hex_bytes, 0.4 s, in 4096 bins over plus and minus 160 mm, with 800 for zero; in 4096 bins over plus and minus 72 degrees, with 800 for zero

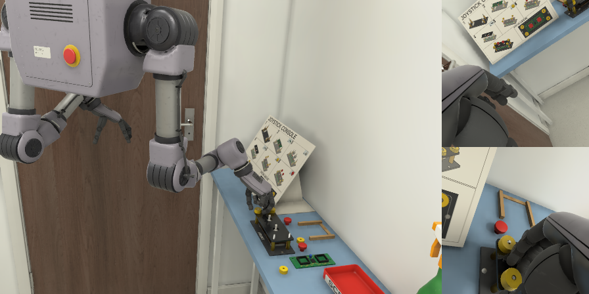R 164 619 1132, -1 100 1, 96 1 -27, 31, tips 15 24 124, 23 70 125, 5 69 125, -11 40 66, -27 37 59. L -373 465 1306, 0 100 0, -94 0 -34, 96, tips 15 12 123, 26 -105 124, 5 -106 125, -16 -106 122, -40 -102 103. Base. Camera 1484, 2 34 94, 100 -6 0

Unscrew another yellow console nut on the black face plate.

8007FE7F67F9800B4FAEC800800800800800800800800800800800800800800800800800800800800800000800800800800800800800800800800800800800800800800800800
